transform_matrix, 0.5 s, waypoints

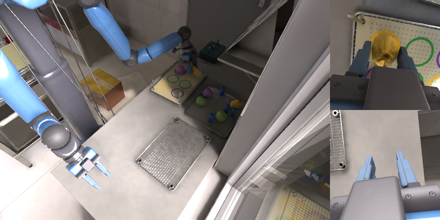R 500 -248 146, 57 1 -82, 0 -100 -1, 42. L 439 534 69, 34 0 -94, 0 -100 0, 51. Base. Camera 821 -302 848, -35 50 -79, 82 57 -1
right matrix: 0.819 -0.004 0.573 0.500 -0.009 -1.000 0.005 -0.248 0.573 -0.010 -0.819 0.146; gripper: 0.042
left matrix: 0.940 -0.003 0.342 0.439 -0.004 -1.000 0.003 0.534 0.342 -0.004 -0.940 0.069; gripper: 0.051
base: 0.000 0.000 0.000

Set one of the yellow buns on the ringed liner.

left matrix: 0.940 -0.003 0.343 0.439 -0.004 -1.000 0.003 0.533 0.343 -0.004 -0.940 0.045; gripper: 0.050
